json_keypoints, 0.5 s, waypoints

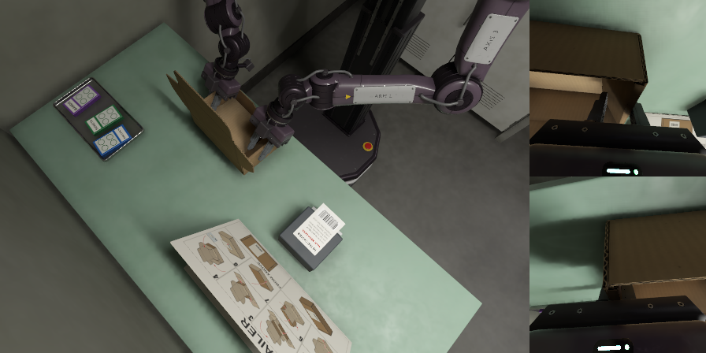R 493 -182 25, 53 -2 -85, 4 100 0, 9. L 502 30 51, 55 -2 -83, 2 100 -1, 35. Base. Camera 760 313 902, -24 -24 -94, -72 70 1
{"right": {"points": [430.1, -179.6, 127.1, 492.7, -196.7, 25.1, 493.9, -167.9, 25.1]}, "left": {"points": [435.4, 32.5, 150.7, 502.3, 57.4, 50.5, 501.0, 2.8, 50.9]}, "base": [0.0, 0.0, 0.000]}

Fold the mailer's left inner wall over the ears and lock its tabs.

{"right": {"points": [427.9, -178.3, 119.8, 493.6, -190.2, 19.5, 494.4, -170.3, 19.7]}, "left": {"points": [435.1, 41.0, 134.9, 501.1, 49.6, 34.5, 500.6, 29.6, 34.5]}}
